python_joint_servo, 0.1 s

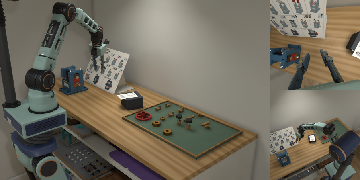R joints -21 31 8 90 6 43 2, 559 309 213, 19 26 -95, 38 -91 -17, 46. Torso joints 420. Base. Camera -523 -1396 830, 59 72 -36, 77 -63 -1
arm.servo_j([-0.365, 0.537, 0.133, 1.569, 0.113, 0.751, 0.027])
arm.gripper.move(0.046)
torso.move(0.420)
base.move(0.000, 0.000, 0.000)

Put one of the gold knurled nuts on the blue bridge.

arm.servo_j([-0.335, 0.509, 0.051, 1.646, 0.160, 0.681, 0.202])
arm.gripper.move(0.043)
